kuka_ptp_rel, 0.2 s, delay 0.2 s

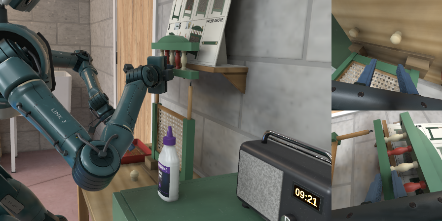R joints 37 37 -33 123 -143 34 -73, 526 -59 411, 73 69 3, -4 0 100, 22. L joints 86 39 -119 122 -154 43 -81, 426 50 125, 48 -44 -76, 35 89 -29, 44. Torso joints 330. Base. Camera 107 -1023 499, 38 90 -20, 92 -38 3

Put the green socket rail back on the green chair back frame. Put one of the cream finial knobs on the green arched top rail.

R: GRIP(0.1)
L: PTP_REL {A1 -3.73, A2 1.25, A3 1.72, A4 -1.80, A5 -0.40, A6 -3.20, A7 -10.63}
L: GRIP(48.3)
